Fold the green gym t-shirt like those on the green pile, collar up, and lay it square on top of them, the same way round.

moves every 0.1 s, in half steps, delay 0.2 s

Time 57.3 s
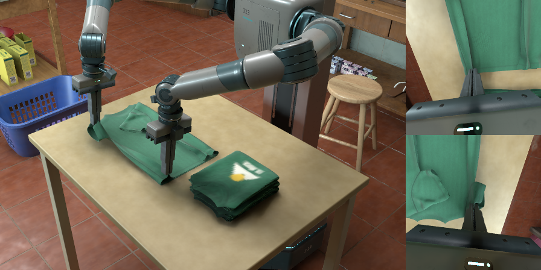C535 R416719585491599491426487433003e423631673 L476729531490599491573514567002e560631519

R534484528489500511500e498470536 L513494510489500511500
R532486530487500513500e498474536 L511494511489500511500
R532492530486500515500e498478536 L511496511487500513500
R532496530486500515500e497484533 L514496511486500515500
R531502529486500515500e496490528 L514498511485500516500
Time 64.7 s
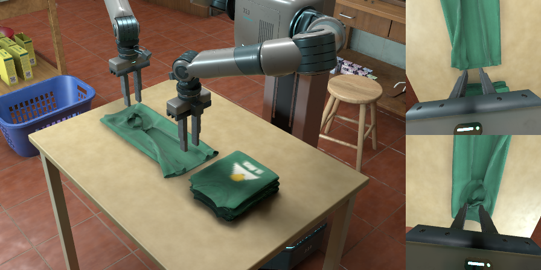C535 R442716608500600500426500433034e422622687 L493717545500600500574500567034e569624517

R496502489 L484500498
R492504484 L476502495e473502509
R492506481 L472506494
R492510481 L470510492
R493512480 L469514494
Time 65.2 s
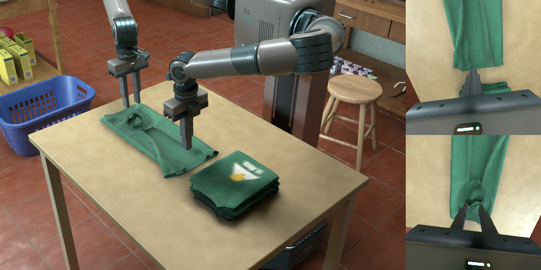C535 R441717606501600500426500433034e422623685 L489717544500600500574500567000e566624518

R493518480e504510472 L469518494
R492520481 L472522494
R492526484 L475528493497500500500
R494528485 L478532496
R497532488 L482534497
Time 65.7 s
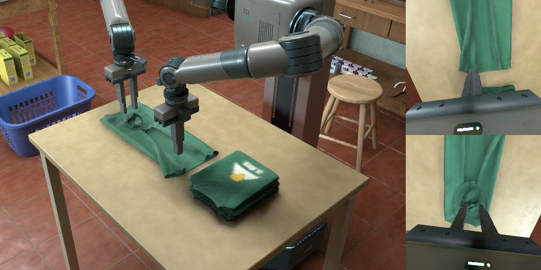C535 R439721602501600500426500433034e423625681 L483721542500600500574499567000e561628519

R497534490 L487536497
R498534493500500503500 L490538497
R498532496 L493538500
R500530500 L497536500
R502526501 L500530500
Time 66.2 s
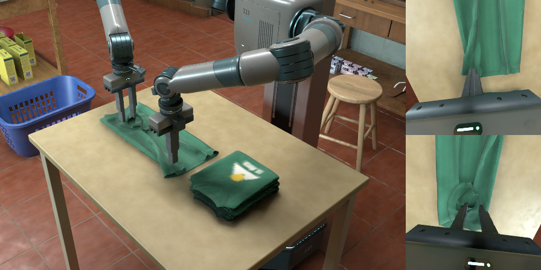C535 R438729600500600500426500433034e422629677 L480730542500600499574500567000e557632520

R504518505 L503518502
R510508510 L506510505
R515502514 L508502506
R517498518 L511498509
R518498519 L513498510
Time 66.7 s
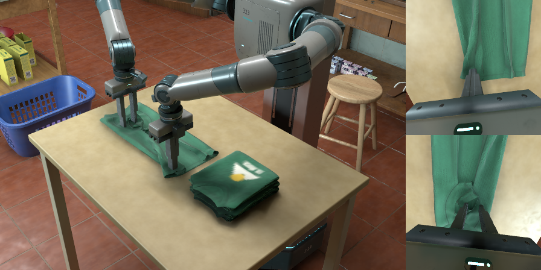C535 R439732601499600500426500433034e422631677 L480734542500600499574500567000e556635519

R520498520 L513498510
R521498521 L514498508
R522498524 L515498509
R523498525 L517498511e503494500
R525498527 L516500512
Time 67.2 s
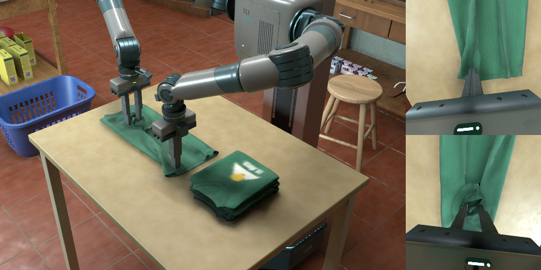C535 R443732605499600500426500433034e421630680 L483734543500600499574500567000e558634519

R526498525 L516500512
R526498525e500494507 L517500513
R526498525e500494507 L517498511
R525498527e501494506 L517498511
R525500527 L517498511
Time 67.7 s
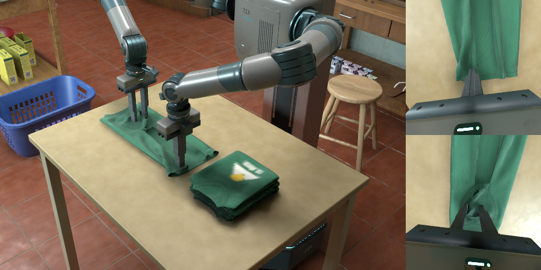C535 R448732610499600500426499433034e421629682 L486734546500600499574500567000e559633518

R523500525 L515498509
R522498524 L514498511
R523498523 L514498511
R521498521 L514500511
R520498520 L513500510
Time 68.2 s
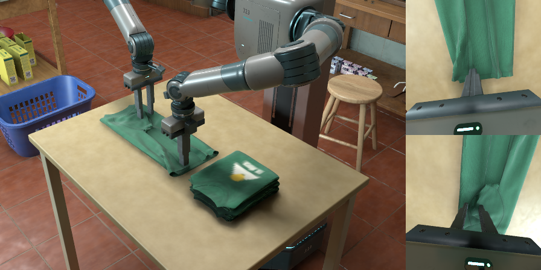C535 R453732615499600500426500433034e421628684 L489734548500600499574501567000e561632518

R517498518 L511500509
R513496515 L510496507
R511490511 L509488505
R510478507 L508478503
R510462503 L509462502
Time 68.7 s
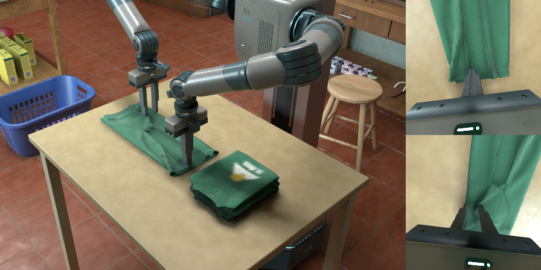C535 R455732618499600500426500433034e421627686 L491734549500600499574500567000e562632517

R510448503e509470505 L510448503
R512438501e510460510 L513440503
R513436503 L513438503
R512444501 L510448503
R509458502 L508458503
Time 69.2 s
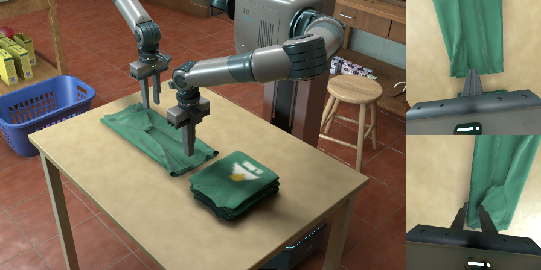C535 R458720618499600500426499433034e422621688 L493723549500600499574501567000e566627517

R506474502 L505476504
hold
hold
hold
R482496481500494497500 L508496506500492503535
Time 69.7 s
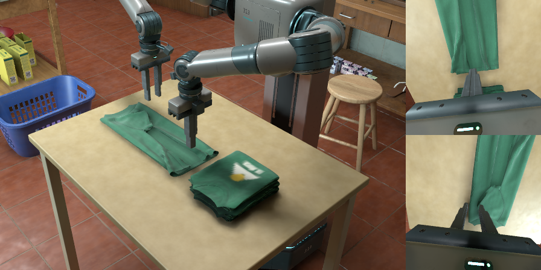C535 R458716618499600500426500433034e423618689 L493719550500600499574500567000e567624518

R462494461500488497500 L516496512500486503500e511492499
R447492441501482496500 L524494518501478506500e516488499
R445492430501480496500 L526496522501474506500
R448490420498476496500 L526494525501472506500
R454492412498474496500e508524438 L527496524501470506500
